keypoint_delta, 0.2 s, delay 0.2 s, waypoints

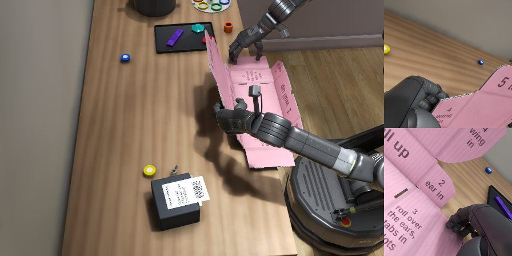R 206 1019 1145, -1 100 -1, -98 -1 -19, 73, tips 13 3 124, 21 90 125, 4 92 125, -12 91 122, -28 92 108. L 112 867 786, 9 40 91, 94 -33 5, 33, tips 15 -23 125, 21 -71 126, 4 -71 125, -13 -71 122, -28 -73 109. Base. Camera 1836, 0 78 63, 100 0 0

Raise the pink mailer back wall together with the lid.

R502514500498498499507500503t507501500i500500500m499500501r500500500l500500500 L586492509461525499464485500t500500500i500502500m500501500l500501500 B500500500
